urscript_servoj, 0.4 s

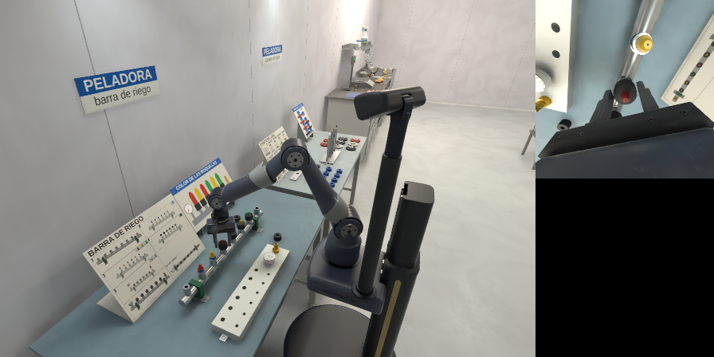R joints -25 41 77 0 62 -101, 515 212 111, 0 0 -100, 81 58 1, 44. Torso joints 505. Base. Camera -69 985 925, 38 -80 -47, -90 -43 -1
servoj([-0.4338, 0.7115, 1.3375, 0.0022, 1.0860, -1.7579])
rq_move(153)
set_torso([0.505])
set_base([0.000, 0.000, 0.0000])

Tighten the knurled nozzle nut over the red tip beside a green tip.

servoj([-0.4324, 0.7132, 1.3343, 0.0032, 1.0888, -2.1008])
rq_move(186)
